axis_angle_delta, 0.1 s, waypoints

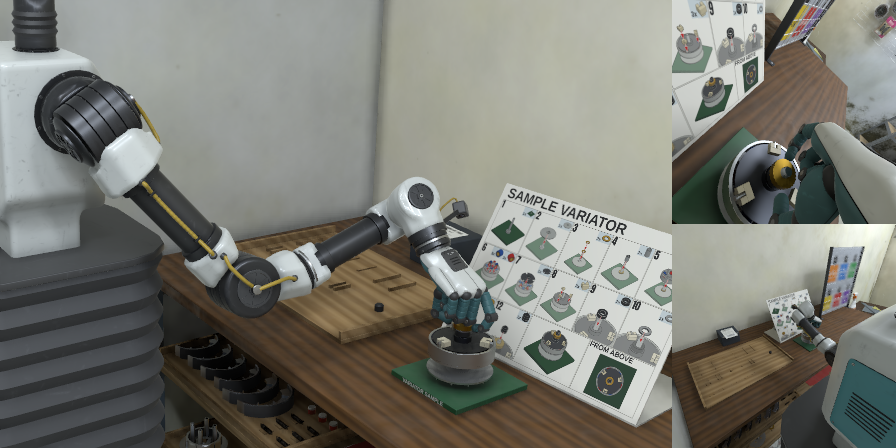R 518 -436 98, 1 -2 -100, 12 -99 2, 24, tips 13 20 107, 20 73 107, 7 45 63, -10 41 56, -22 41 51. Base. Camera -520 -1461 761, 57 76 -32, 81 -59 4

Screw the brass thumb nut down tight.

position: 0.1 -0.2 0.0; rotation: -0.01 -0.02 1.00 19.5; gripper: 1.5; thumb: 0.4 0.6 -0.1; index: -0.3 -0.5 0.0; middle: 0.0 -0.2 1.1; ring: 0.0 -0.1 1.0; little: 0.1 -0.2 0.9
base: 0.0 0.0 0.0
